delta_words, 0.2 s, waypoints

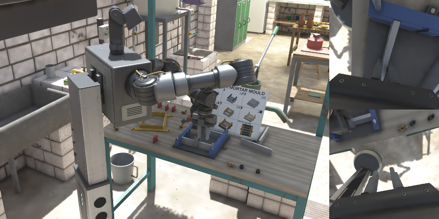R 199 861 1492, 0 100 0, 88 0 -47, 32. L 196 1038 1712, 0 100 0, 48 0 88, 12. Base. Camera 1933, 0 43 90, 100 -1 0

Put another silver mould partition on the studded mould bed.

R right 0 L down 1 tipaway 0 open 15 B500500500
